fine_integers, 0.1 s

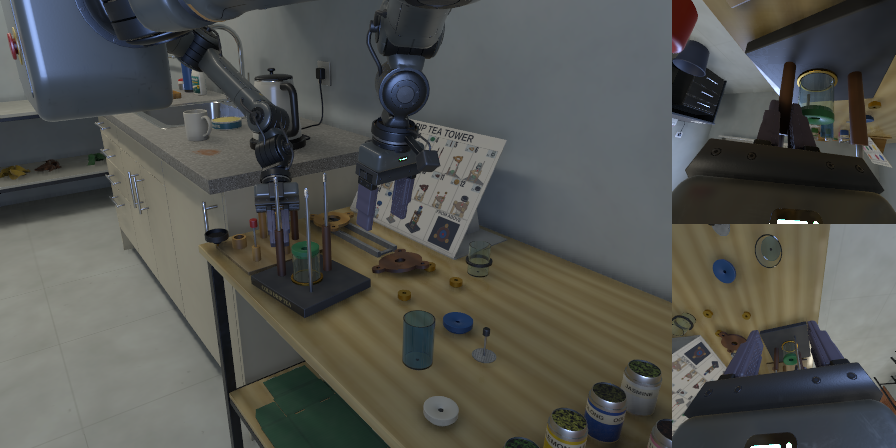R 351 -275 1005, -2 18 -98, -100 -9 0, 64. L 309 24 865, -30 -60 -74, 89 -45 0, 17. Base. Camera -133 -895 1312, 50 78 -38, 84 -55 -2
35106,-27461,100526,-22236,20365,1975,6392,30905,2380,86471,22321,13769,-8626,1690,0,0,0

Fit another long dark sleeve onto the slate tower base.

35091,-27446,100527,-22234,20366,1977,6392,30855,2457,86373,22332,13797,-8624,2791,-12,-18,-1
